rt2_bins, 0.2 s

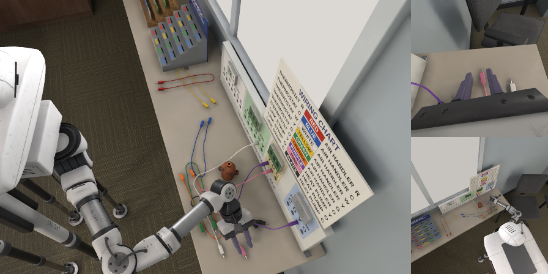R 762 -287 830, 26 -66 -71, -93 -36 0, 32. Base. Camera 609 -462 1850, 6 52 -85, 99 -12 0

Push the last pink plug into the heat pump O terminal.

0 128 128 119 128 128 128 181 128 128 128
